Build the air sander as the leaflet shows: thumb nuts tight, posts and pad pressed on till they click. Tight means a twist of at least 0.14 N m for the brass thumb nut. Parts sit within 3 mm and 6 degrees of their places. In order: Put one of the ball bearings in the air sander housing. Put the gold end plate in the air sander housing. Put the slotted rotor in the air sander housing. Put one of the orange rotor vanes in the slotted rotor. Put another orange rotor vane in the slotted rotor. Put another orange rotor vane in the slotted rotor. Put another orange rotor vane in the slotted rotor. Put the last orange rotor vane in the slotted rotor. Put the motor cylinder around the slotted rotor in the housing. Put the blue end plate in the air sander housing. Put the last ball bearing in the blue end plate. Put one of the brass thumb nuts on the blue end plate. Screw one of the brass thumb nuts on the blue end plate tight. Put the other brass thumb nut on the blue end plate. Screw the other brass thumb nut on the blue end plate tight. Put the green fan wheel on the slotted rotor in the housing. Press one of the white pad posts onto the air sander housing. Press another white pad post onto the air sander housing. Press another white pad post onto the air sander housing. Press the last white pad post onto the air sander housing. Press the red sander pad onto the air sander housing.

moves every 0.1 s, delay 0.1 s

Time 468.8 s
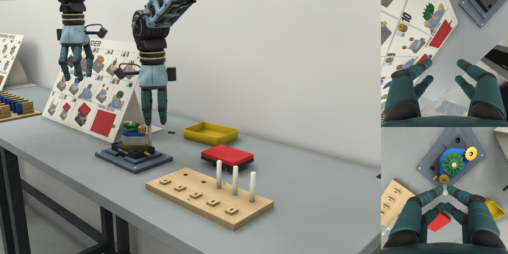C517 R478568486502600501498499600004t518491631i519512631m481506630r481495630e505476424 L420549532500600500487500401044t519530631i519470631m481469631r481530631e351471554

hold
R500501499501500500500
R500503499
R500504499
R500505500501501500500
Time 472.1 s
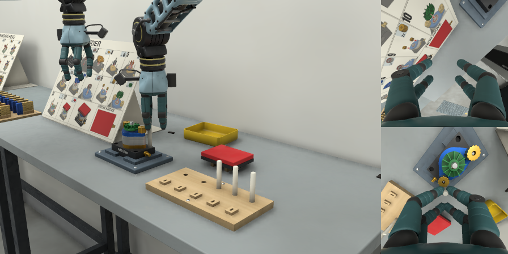C517 R478572486501600503499497600002t518493630i519511631m481505630r481496629e505478424 L420549532500600500487500401044t519530631i519470631m481469631r481530631e350471554

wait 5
Rm500465471r500534471
Ri500459469m500466471
Rt500526484i500461471m500468473r500532473
Rt500513493i500479489m500484489r500516489
Rt500499500i500501500m500504500r500496500
Rt500498500i500502500m500507500r500494500
Rt500496500i500504500m500508501r500492501
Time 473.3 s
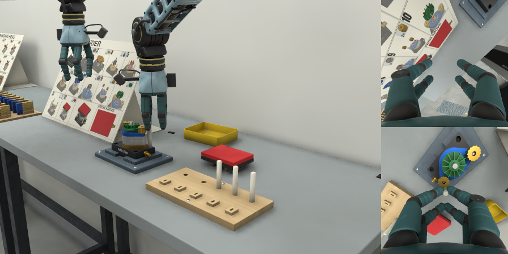C517 R478572486502600503499497600005t518491630i519513631m481507629r481493629e505478424 L420549532500600500487500401044t519530631i519470631m481469631r481530631e351471554

R500500499t500495500i500504500m500509501r500491501
Rt500494500i500504499m500507501
Rt500496501i500501500m500504501r500495501
Ri500499500
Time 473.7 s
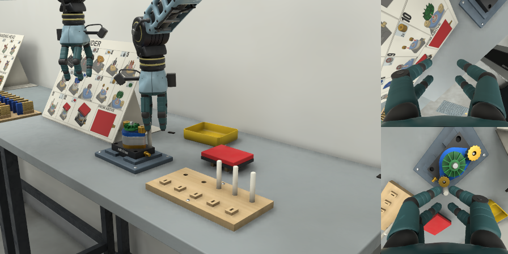C517 R478572486501600503499497600015t518486630i519517631m481516630r481485630e505478424 L420549532500600500487500401044t519530631i519470631m481469631r481530631e351471554

Rr500499501
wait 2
R499491499t500499500i500501500
R500482499
R503473495500505500500
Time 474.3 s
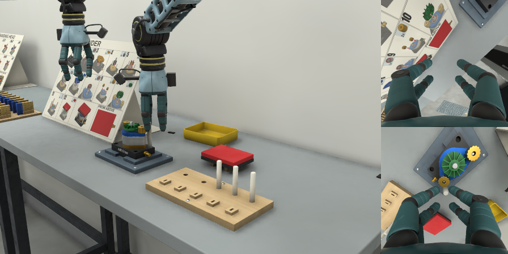C517 R478570486501600503499497600016t518484631i519516631m481517631r481483631e505477424 L420549532500600500487500401044t519530631i519470631m481469631r481530631e351471554

R507468489500512500500
R515471476500523500500
R523476464499533501500
R530486453499543501500
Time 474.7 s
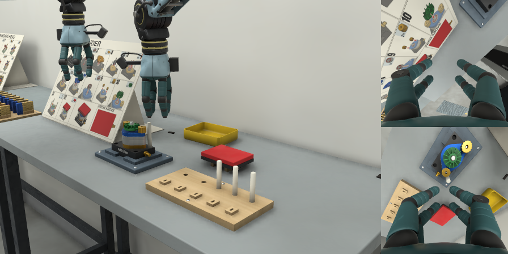C517 R482561480502600503520497598017t518483631i519517631m481517631r481483631e508472415 L420549532500600500487500401044t519530631i519470631m481469631r481530631e350471554

R533493449499549501500
R534498448499553501500
R533499449499554501500
R532499450499555501500
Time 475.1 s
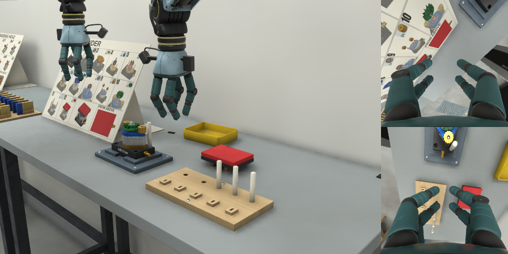C517 R493559464501600501569498572017t518483631i519517631m481517631r481483631e509471396 L420549532500600500487500401044t519530631i519470631m481469631r481530631e350471554

R532500450499555501500
R532501448499555501500
R534502447499553500500
R532507449500548500500
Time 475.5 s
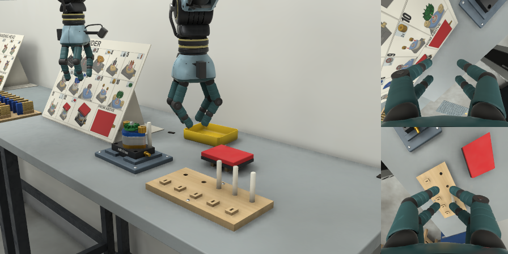C517 R504559448500600500598500518017t518483631i519517631m481517631r481483631e506469379 L420549532500600500487500401044t519530631i519470631m481469631r481530631e351471554

R528514455500540500500
R520522467500530500500
R512526480499520500500
R506524490499511500500
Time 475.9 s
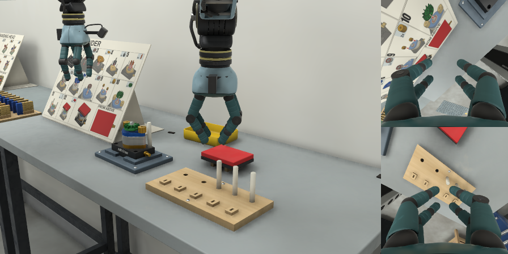C517 R512565435500600500598500479017t518483631i519517631m481517631r481483631e502470371 L420549532500600500487500401044t519530631i519470631m481469631r481530631e351471554

R502518496e504502508
R500510499500502499500 L498500500
hold
hold
